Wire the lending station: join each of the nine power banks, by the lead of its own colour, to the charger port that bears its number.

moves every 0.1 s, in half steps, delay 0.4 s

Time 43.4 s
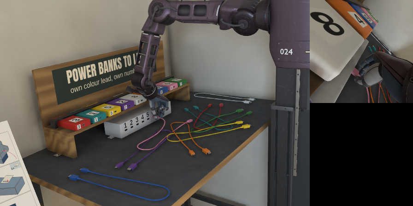C517 R495617578500600500561500579011t513526604i520553606m505547606r492534556l482533550e509512560

R500500498t505532483m498485490
Rt506529483i496482492m498485491r500500498l501500498
R495500497502498500500t506527484i494482492m498484491r500500498
R493500497504498497500t506527484i494481492m498483490r500500498l500500498
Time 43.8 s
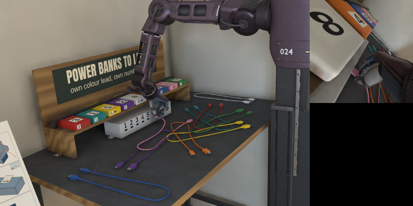C517 R495617578500600500561500579001t511533603i521550605m505543604r492534554l482533549e509512560

R493500497504500497500t506528483r500500498l500500498
R491500495506500497500t506529482i491481492m498483489r500500498
R491502497506498497500i496479490m499482488r500500498l500500498
R491502497506498497500
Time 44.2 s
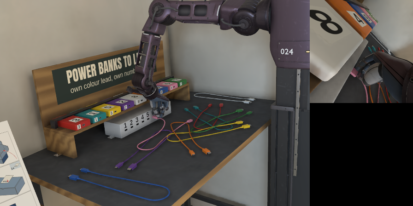C517 R496617579501600501561498579000t512536602i525548605m505542604r492534551l483533547e509513560

R488502500506500497500
R484502502i496477489m498481487r499501499l500501499
R481502505
R481502505502498502500
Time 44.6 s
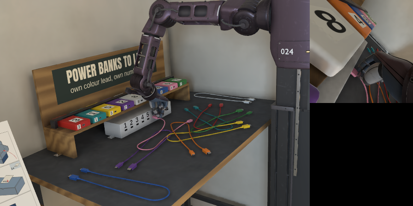C517 R495617578504600505561494579000t511538601i520550606m505543605r492534549l482533544e509515561

hold
R484506500t507522488i497481492m498483490r500501499l500501499
Rt506517492i498486494m498485492l500501500
Rt506512495i498489496m499488494r500501500
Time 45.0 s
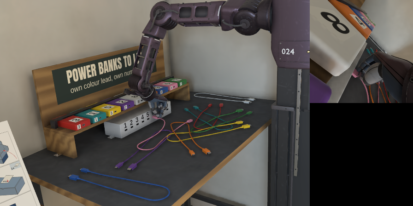C517 R495616579506600507561491579000t509540601i519548606m505543605r491534548l482534544e509517561

R486506498m498487492l500500501
R492504499t507513494i499490496m499486492
R498504498
R502502498t506511495i499491496m498487493r500501499l500500499
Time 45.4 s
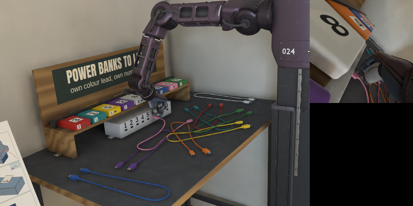C517 R495616579506600508561490579000t508541601i518544605m505544607r491535548l482535543e509517561

R504500499t505510496i499492497
R508498499t505508497i499493498m499489494
R510488498t504508497i499494498
R512476496t503508497m497490494
